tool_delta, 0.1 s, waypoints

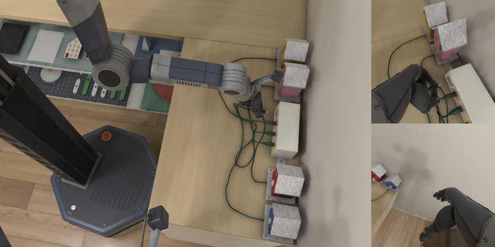R 3 639 -51, 0 100 0, 94 0 -33, 96, tips 15 -12 123, 21 106 124, 4 106 125, -13 107 122, -28 104 102. L 204 941 427, 35 81 -47, -15 -44 -88, 1, tips 18 -34 107, 19 -56 108, 7 -44 65, -10 -43 57, -21 -41 52. Base. Camera 971, -2 92 39, 100 3 0

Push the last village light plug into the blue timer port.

R501500500500500500500 L516501508500500500499t500498499i501504498m500499499r499501500l500500500 B500500500
